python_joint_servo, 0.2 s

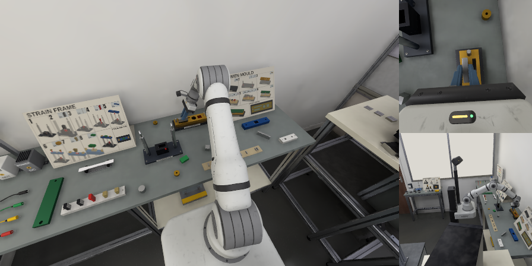R joints 11 54 74 31 61 63, 710 -19 80, 0 46 -89, 100 -2 -1, 14. Torso joints 554. Base. Camera -2 124 734, 63 -22 -75, -33 -94 0
arm.servo_j([0.186, 0.949, 1.287, 0.545, 1.073, 1.103])
arm.gripper.move(0.014)
torso.move(0.554)
base.move(0.000, 0.000, 0.000)

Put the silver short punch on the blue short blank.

arm.servo_j([0.190, 0.948, 1.297, 0.562, 1.062, 1.082])
arm.gripper.move(0.000)
